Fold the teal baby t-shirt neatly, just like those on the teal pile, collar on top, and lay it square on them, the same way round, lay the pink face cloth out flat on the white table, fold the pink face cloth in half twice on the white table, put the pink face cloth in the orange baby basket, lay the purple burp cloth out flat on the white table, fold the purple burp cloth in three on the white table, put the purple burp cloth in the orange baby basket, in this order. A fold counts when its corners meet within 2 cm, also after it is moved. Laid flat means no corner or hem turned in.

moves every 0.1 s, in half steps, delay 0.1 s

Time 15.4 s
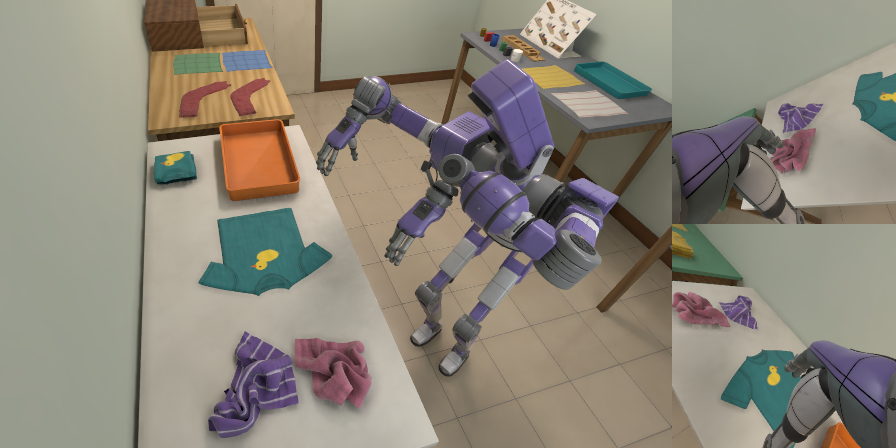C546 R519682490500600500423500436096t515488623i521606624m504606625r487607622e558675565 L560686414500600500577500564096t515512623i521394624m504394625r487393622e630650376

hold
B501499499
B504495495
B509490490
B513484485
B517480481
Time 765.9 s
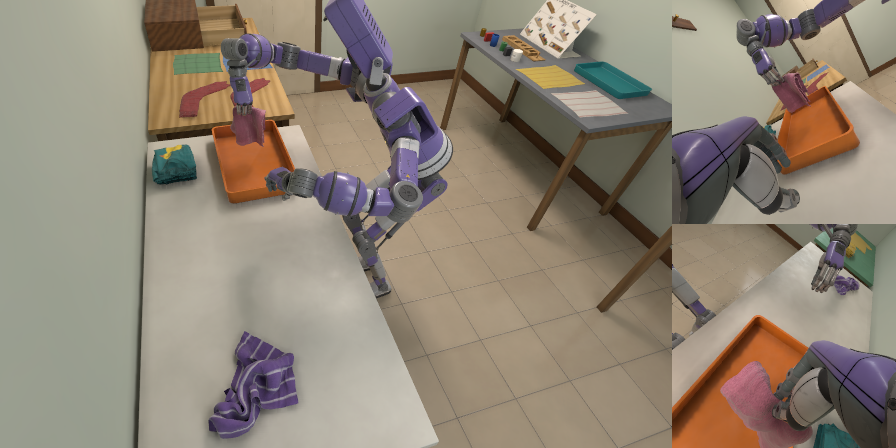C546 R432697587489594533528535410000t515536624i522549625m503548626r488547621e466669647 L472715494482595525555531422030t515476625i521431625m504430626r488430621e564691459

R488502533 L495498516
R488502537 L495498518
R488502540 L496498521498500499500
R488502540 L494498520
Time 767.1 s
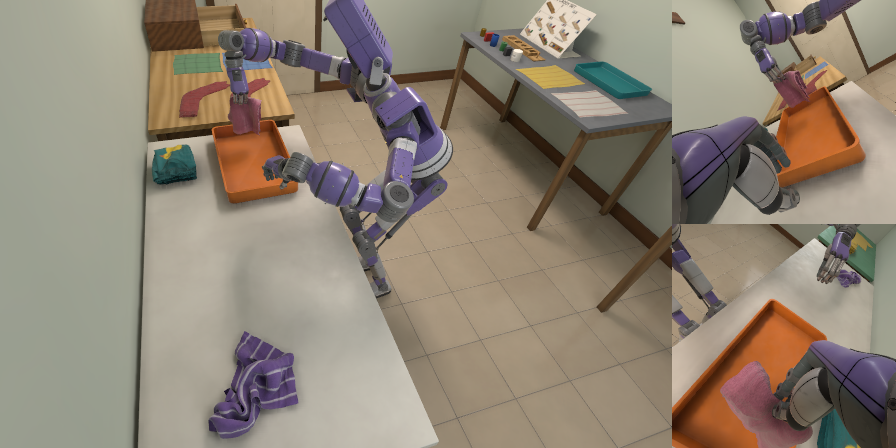C546 R424699610490594533528534410000t515536624i522549625m503548626r488547621e470671659 L469714506484596521556527422030t515476625i521431625m504430626r488430621e557692460

R488512545e509504520 L494496524498500499500
R489514543e510504521 L493498526499500497500
R488516537 L493496526497500498500
R490518530 L494496527
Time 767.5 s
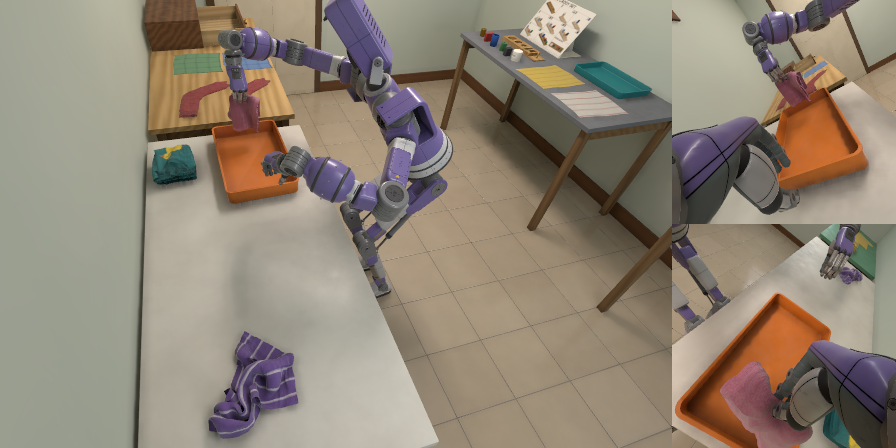C546 R422702619490594533528534410000t515536624i522549625m503548626r488547621e472672663 L467713512485597521556525421030t515476625i521431625m504430626r488430621e554692461

R493522522 L493496529498500499500
R497524515 L492498531
R498532511 L491498532498500499500
R497540508 L491496532497500498500e477494506
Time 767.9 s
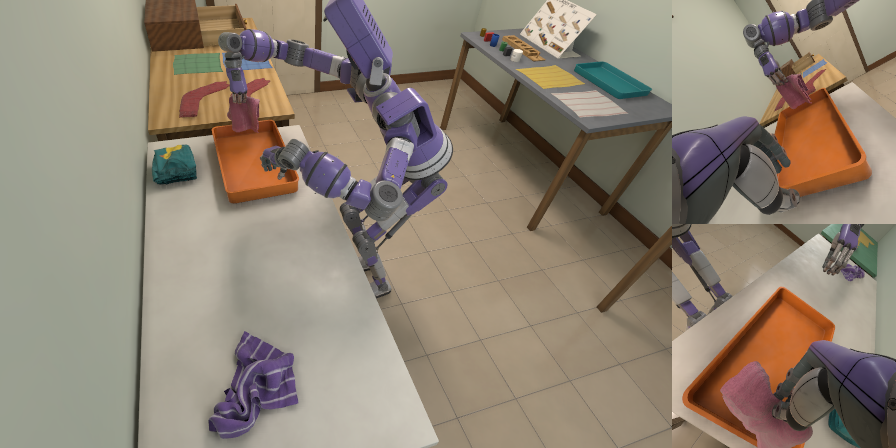C546 R420707624490594533528534410000t515536624i522549625m503548626r488547621e473673666 L466712518486597519557524421030t515476625i521431625m504430626r488430621e550693462

R497544505 L491496532
R498544503 L491496532498500499500
R501540496 L492498531498500499500
R506536487 L490496530497500498500
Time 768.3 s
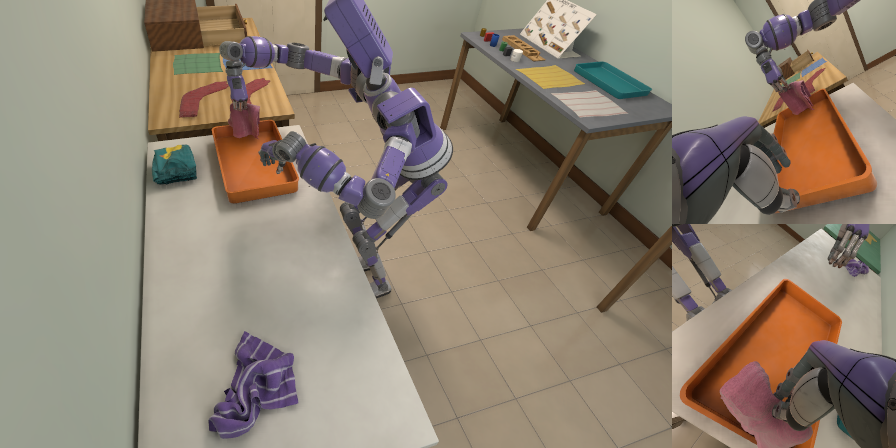C546 R420716625490594533528535410000t515536624i522549625m503548626r488547621e474677667 L464712524488598517557521421030t515476625i521431625m504430626r488430621e545692464

R507532478 L493496526
R507530474 L495498523
R509528468 L495498518
R510526466 L495498516498500499500
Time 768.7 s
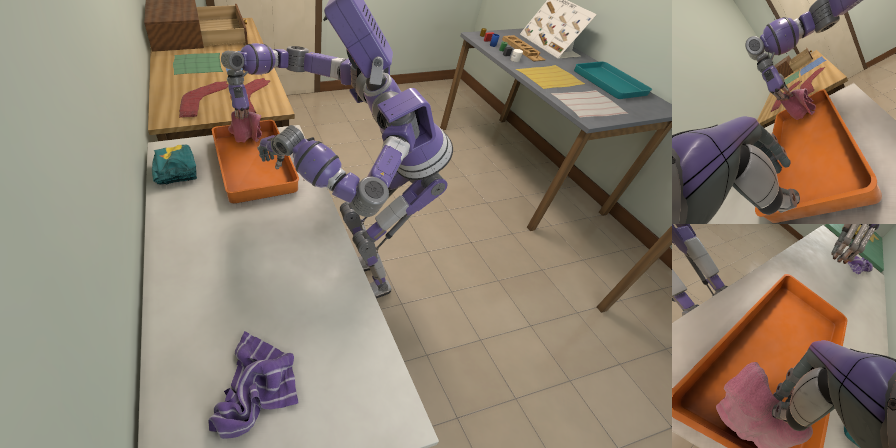C546 R421723620490594533528535410000t515536624i522549625m503548626r488547621e474680667 L463711529489598516557520420030t515476625i521431625m504430626r488430621e540693466

R510524466502500501500 L496498514
R511524469 L496498514
R508524469502500501500 L497498512
R510526470 L497498512
